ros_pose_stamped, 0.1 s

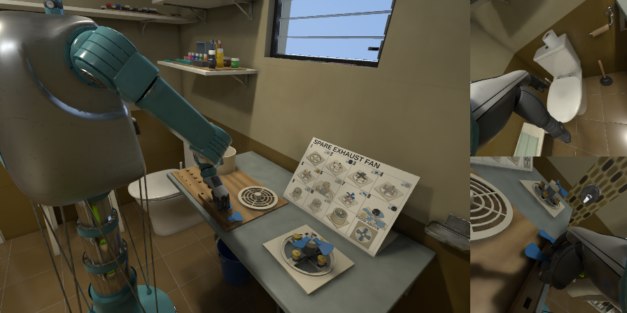R 364 -229 37, 1 0 -100, -22 -98 0, 5, tips 18 31 107, 19 59 108, 7 43 69. L 366 446 157, 0 0 -100, -91 -42 0, 96, tips 15 12 123, 21 -106 124, 4 -106 125. Base. Camera -194 -767 627, 69 59 -42, 66 -75 4
right_pose: {position: {x: 0.3640, y: -0.2289, z: 0.0370}, orientation: {x: 0.994, y: -0.112, z: 0.004, w: 0.001}}
right_gripper: {position: 0.0051}
right_thumb: {thumb_x: 0.0180, thumb_y: 0.0312, thumb_z: 0.1073}
right_index: {index_x: 0.0189, index_y: 0.0594, index_z: 0.1083}
right_middle: {middle_x: 0.0066, middle_y: 0.0433, middle_z: 0.0690}
left_pose: {position: {x: 0.3658, y: 0.4462, z: 0.1570}, orientation: {x: 0.844, y: -0.537, z: 0.001, w: 0.001}}
left_gripper: {position: 0.0960}
left_thumb: {thumb_x: 0.0152, thumb_y: 0.0120, thumb_z: 0.1231}
left_index: {index_x: 0.0212, index_y: -0.1056, index_z: 0.1243}
left_middle: {middle_x: 0.0041, middle_y: -0.1062, middle_z: 0.1253}
base: {forward: 0.0000, left: 0.0000, turn_left: 0.000}

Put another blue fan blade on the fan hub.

right_pose: {position: {x: 0.3647, y: -0.2330, z: 0.0560}, orientation: {x: 0.995, y: -0.103, z: 0.000, w: -0.001}}
right_gripper: {position: 0.0000}
right_thumb: {thumb_x: 0.0184, thumb_y: 0.0382, thumb_z: 0.1036}
right_index: {index_x: 0.0201, index_y: 0.0509, index_z: 0.1040}
right_middle: {middle_x: 0.0066, middle_y: 0.0433, middle_z: 0.0669}
left_pose: {position: {x: 0.3656, y: 0.4461, z: 0.1568}, orientation: {x: 0.844, y: -0.537, z: 0.001, w: 0.001}}
